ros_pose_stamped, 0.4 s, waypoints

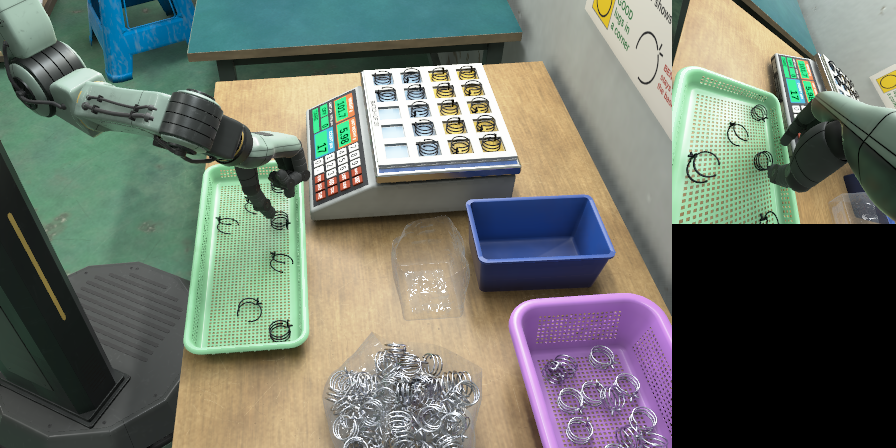R 107 -493 59, -2 -20 -98, 99 -12 1, 20, tips 20 29 149, 20 84 150, 8 52 90, -13 49 79. Base. Camera -580 -956 822, 62 33 -71, 43 -90 -4
pose: {position: {x: 0.1067, y: -0.4935, z: 0.0585}, orientation: {x: 0.746, y: 0.659, z: -0.072, w: 0.068}}
gripper: {position: 0.0203}
thumb: {thumb_x: 0.0197, thumb_y: 0.0287, thumb_z: 0.1486}
index: {index_x: 0.0200, index_y: 0.0839, index_z: 0.1499}
middle: {middle_x: 0.0077, middle_y: 0.0522, middle_z: 0.0897}
ring: {ring_x: -0.0132, ring_y: 0.0488, ring_z: 0.0793}
base: {forward: 0.0000, left: 0.0000, turn_left: 0.000}

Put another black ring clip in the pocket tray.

pose: {position: {x: 0.1024, y: -0.4918, z: 0.0246}, orientation: {x: 0.746, y: 0.659, z: -0.074, w: 0.065}}
gripper: {position: 0.0207}
thumb: {thumb_x: 0.0197, thumb_y: 0.0297, thumb_z: 0.1486}
index: {index_x: 0.0200, index_y: 0.0829, index_z: 0.1499}
middle: {middle_x: 0.0076, middle_y: 0.0523, middle_z: 0.0899}
ring: {ring_x: -0.0131, ring_y: 0.0488, ring_z: 0.0791}
base: {forward: 0.0001, left: 0.0001, turn_left: 0.000}
